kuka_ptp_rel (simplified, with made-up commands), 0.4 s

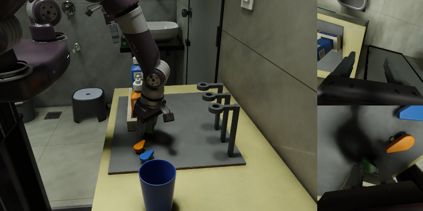R joints 0 39 45 74 21 35 -152, 419 -144 957, -18 20 -96, -73 -68 -1, 38. L joints 33 -1 22 129 9 23 -36, 305 333 1158, 14 2 -99, -9 100 0, 73. Torso joints 879. Base. Camera 423 -841 1420, 5 88 -47, 100 -7 -2

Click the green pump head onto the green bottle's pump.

R: PTP_REL {A1 0.00, A2 0.18, A3 -0.04, A4 -0.12, A5 -0.05, A6 0.02, A7 0.06}
R: GRIP(17.7)
